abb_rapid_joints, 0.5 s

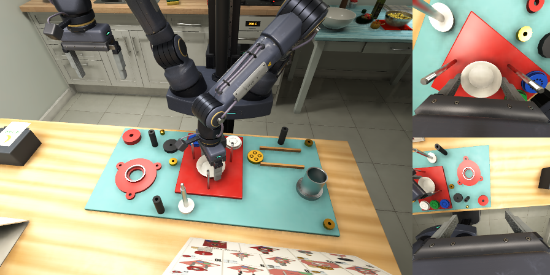R joints 4 6 9 83 -21 93 4, 408 -294 1172, 0 0 -100, 1 -100 0, 110. L joints -16 50 15 87 -34 59 -11, 488 6 907, 0 0 -100, -86 -50 0, 90. Torso joints 513. Base. Camera 912 59 1495, -67 -10 -73, -12 99 -3
T_ROB_R: MoveAbsJ [3.5,5.8,8.9,82.8,-20.7,92.8,3.8], vmax, fine, tool0;
T_ROB_R: g_MoveTo 110.0;
T_ROB_L: MoveAbsJ [-16.4,50.2,14.5,86.6,-34.5,59.1,-11.2], vmax, fine, tool0;
T_ROB_L: g_MoveTo 89.6;
Set_torso [512.8];
Set_base [0.0,0.0,0.0];

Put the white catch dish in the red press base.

T_ROB_L: MoveAbsJ [-16.3,50.3,14.5,86.6,-34.5,59.0,-11.3], vmax, fine, tool0;
T_ROB_L: g_MoveTo 102.6;
Set_base [-0.1,-0.1,0.0];
